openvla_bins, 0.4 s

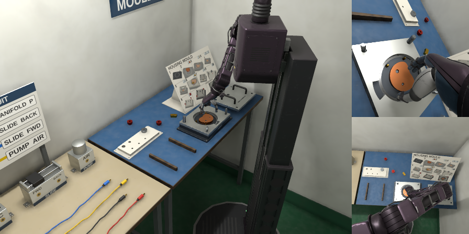R 189 -32 1764, 22 82 53, -96 10 25, 58, tips 13 5 104, 20 74 105, 5 77 105, -8 33 56, -18 33 50. Base. Camera 1070, 0 -82 -57

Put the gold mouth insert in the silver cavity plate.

105 116 133 141 129 200 107 128 135 128 128 120 128 128 120 128 128 128 128 128 128 128 128 128 128
